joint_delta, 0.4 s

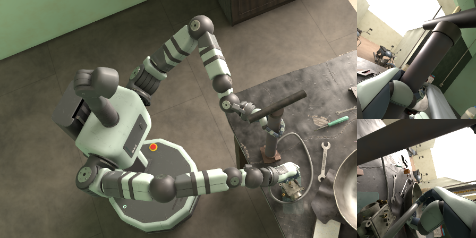R joints 114 -6 45 49 13 -13 -68, 715 84 1041, 48 1 -88, 49 83 28, 1, tips 14 28 91, 16 45 92, 6 38 55, -8 35 49. L joints 136 48 53 115 17 47 35, 623 154 1215, 72 -69 -4, -69 -72 -5, 0, tips 13 -32 102, 17 -48 103, 4 -38 101, -10 -42 100. Torso joints 701. Camera 717 -360 2584, -28 30 -91, 90 41 -15

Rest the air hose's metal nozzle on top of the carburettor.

R502515499566500561513499t501505498i501496498m500500500r500500500 L502500501500507498503500t503479491i500510497m500501499r501503499
